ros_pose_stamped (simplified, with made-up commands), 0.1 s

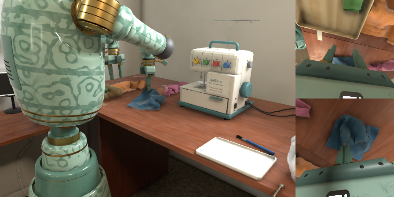R 480 81 80, 1 -1 -100, -42 -91 0, 2. L 383 250 119, 2 -16 -99, 98 17 -1, 53. Base. Camera -243 -908 416, 56 77 -31, 81 -59 0
right_pose: {position: {x: 0.4796, y: 0.0809, z: 0.0798}, orientation: {x: 0.977, y: -0.214, z: 0.007, w: 0.001}}
right_gripper: {position: 0.0020}
left_pose: {position: {x: 0.3832, y: 0.2498, z: 0.1189}, orientation: {x: 0.641, y: 0.763, z: -0.055, w: 0.057}}
left_gripper: {position: 0.0526}
base: {forward: 0.0000, left: 0.0000, turn_left: 0.000}

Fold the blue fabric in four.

right_pose: {position: {x: 0.4775, y: 0.0703, z: 0.0871}, orientation: {x: 0.991, y: -0.130, z: 0.008, w: 0.003}}
right_gripper: {position: 0.0044}
left_pose: {position: {x: 0.3913, y: 0.2455, z: 0.1173}, orientation: {x: 0.642, y: 0.764, z: -0.044, w: 0.049}}
left_gripper: {position: 0.0495}
